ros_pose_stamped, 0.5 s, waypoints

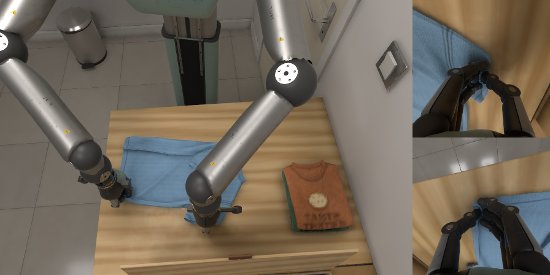R 572 -111 20, 0 0 -100, -100 -9 0, 1, tips 0 -8 145, 23 3 146, 0 10 147, -23 3 146. L 605 177 21, -1 0 -100, 100 8 -1, 0, tips 0 9 146, 23 3 145, 0 -9 148, -23 0 146. Base. Camera 791 221 925, -46 -9 -88, -16 99 -2
right_pose: {position: {x: 0.5718, y: -0.1110, z: 0.0203}, orientation: {x: -0.738, y: 0.675, z: 0.000, w: 0.000}}
right_gripper: {position: 0.0005}
right_thumb: {thumb_x: 0.0000, thumb_y: -0.0084, thumb_z: 0.1452}
right_index: {index_x: 0.0230, index_y: 0.0027, index_z: 0.1455}
right_middle: {middle_x: 0.0000, middle_y: 0.0098, middle_z: 0.1469}
right_ring: {ring_x: -0.0230, ring_y: 0.0025, ring_z: 0.1456}
left_pose: {position: {x: 0.6051, y: 0.1772, z: 0.0209}, orientation: {x: -0.679, y: -0.734, z: 0.000, w: 0.004}}
left_gripper: {position: 0.0004}
left_thumb: {thumb_x: 0.0000, thumb_y: 0.0086, thumb_z: 0.1458}
left_index: {index_x: 0.0230, index_y: 0.0034, index_z: 0.1446}
left_middle: {middle_x: 0.0000, middle_y: -0.0094, middle_z: 0.1478}
left_ring: {ring_x: -0.0230, ring_y: -0.0004, ring_z: 0.1457}
base: {forward: 0.0000, left: 0.0000, turn_left: 0.000}

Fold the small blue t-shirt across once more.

right_pose: {position: {x: 0.5680, y: -0.1120, z: 0.0382}, orientation: {x: -0.738, y: 0.675, z: -0.001, w: 0.000}}
right_gripper: {position: 0.0000}
right_thumb: {thumb_x: 0.0000, thumb_y: 0.0000, thumb_z: 0.1417}
right_index: {index_x: 0.0230, index_y: 0.0019, index_z: 0.1452}
right_middle: {middle_x: 0.0000, middle_y: 0.0044, middle_z: 0.1454}
right_ring: {ring_x: -0.0230, ring_y: 0.0016, ring_z: 0.1456}
left_pose: {position: {x: 0.5947, y: 0.1762, z: 0.0526}, orientation: {x: -0.678, y: -0.735, z: 0.001, w: 0.004}}
left_gripper: {position: 0.0000}
left_thumb: {thumb_x: 0.0000, thumb_y: -0.0007, thumb_z: 0.1421}
left_index: {index_x: 0.0230, index_y: 0.0036, index_z: 0.1444}
left_middle: {middle_x: 0.0000, middle_y: -0.0010, middle_z: 0.1450}
left_ring: {ring_x: -0.0230, ring_y: 0.0006, ring_z: 0.1452}
base: {forward: 0.0001, left: 0.0000, turn_left: 0.000}
